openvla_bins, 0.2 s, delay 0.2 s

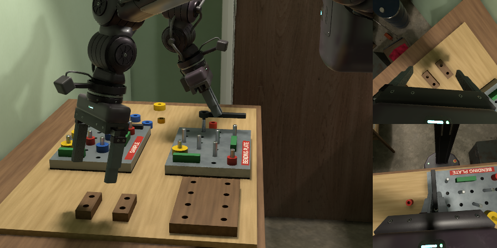R 75 -34 1411, 45 86 25, -11 33 -94, 11. L -167 75 1016, -18 97 18, -62 -26 74, 110. Base. Camera 523, 0 -94 -33

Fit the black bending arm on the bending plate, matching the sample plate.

128 137 131 128 128 128 1 128 128 128 128 128 128 255 128 128 128
